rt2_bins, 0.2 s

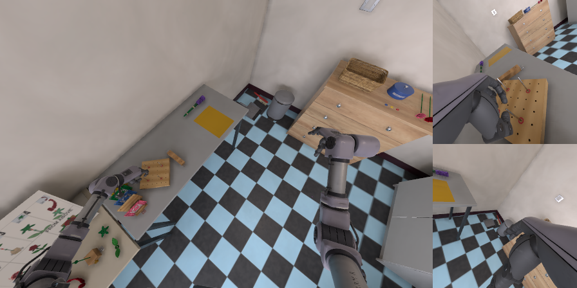R 592 -425 1120, 0 0 -100, 100 0 0, 96, tips 15 -12 123, 26 105 124, 5 106 125, -16 106 122, -40 102 103. L 365 465 890, 6 -6 -100, -86 50 -9, 6, tips 15 -31 108, 22 -61 110, 5 -43 74, -11 -40 66, -27 -38 59. Base. Camera 222 8 1748, 44 6 -90, 13 -99 0

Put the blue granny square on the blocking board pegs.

0 128 128 128 128 128 128 0 128 128 128 128 128 128 128 128 128 128 128 128 128 128 128 128 129 144 128 128 128 238 128 128 128 128 128 128 128 128 128 128 128 128 128 128 128 128 128 128
